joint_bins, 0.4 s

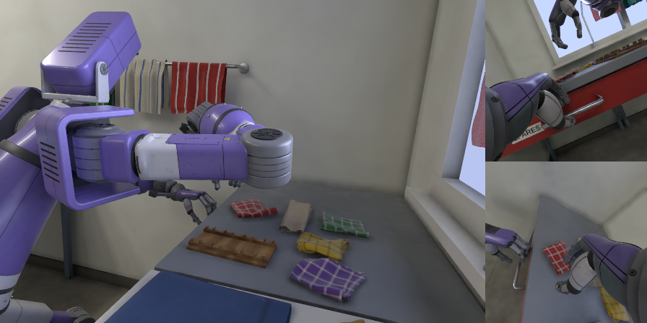R joints 130 61 -81 136 -116 90 -103, 471 -170 894, 0 0 -100, 100 -5 0, 45, tips 15 17 124, 21 76 125, 4 77 125, -12 77 122. L joints 86 39 -74 94 134 -24 -69, 513 -46 729, 2 -64 -76, -33 72 -62, 30, tips 15 -24 124, 21 -69 125, 4 -70 125, -12 -70 122. Torso joints 262. Base. Camera -189 -773 1157, 76 62 -21, 64 -76 6

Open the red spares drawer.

128 128 128 128 128 128 128 118 128 128 128 128 128 128 128 128 128 128 128 128 122 126 134 126 130 126 122 82 128 128 128 128 128 128 128 128 128 128 128 128 128 128 128 128
